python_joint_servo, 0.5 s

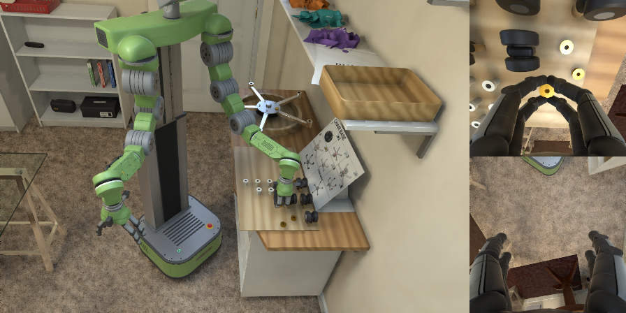R joints 52 -21 77 55 123 145 39, 326 -512 974, 0 0 -100, 86 52 0, 126, tips 18 -74 147, 18 74 147, -18 74 147, -18 -74 147. L joints -10 24 19 51 142 115 -71, 596 109 857, 1 -1 -100, 74 -68 1, 0, tips 18 5 146, 18 -8 147, -18 -7 147, -18 6 147. Torso joints 785. Base. Camera 1054 -813 1978, -48 59 -65, 74 67 7
right.servo_j([0.911, -0.367, 1.351, 0.955, 2.140, 2.522, 0.685])
right.gripper.move(0.126)
right.move_thumb(0.018, -0.074, 0.147)
right.move_index(0.018, 0.074, 0.147)
right.move_middle(-0.018, 0.074, 0.147)
right.move_ring(-0.018, -0.074, 0.147)
left.servo_j([-0.166, 0.427, 0.337, 0.888, 2.480, 2.011, -1.246])
left.gripper.move(0.000)
left.move_thumb(0.018, 0.005, 0.146)
left.move_index(0.018, -0.008, 0.147)
left.move_middle(-0.018, -0.007, 0.147)
left.move_ring(-0.018, 0.006, 0.147)
torso.move(0.785)
base.move(0.000, 0.000, 0.000)

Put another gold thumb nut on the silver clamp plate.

right.servo_j([0.911, -0.366, 1.350, 0.955, 2.141, 2.521, 0.686])
left.servo_j([0.028, 0.236, 0.536, 1.084, 2.269, 2.353, -1.030])
left.move_thumb(0.018, 0.000, 0.144)
left.move_index(0.018, -0.001, 0.144)
left.move_middle(-0.018, 0.002, 0.143)
left.move_ring(-0.018, -0.002, 0.143)
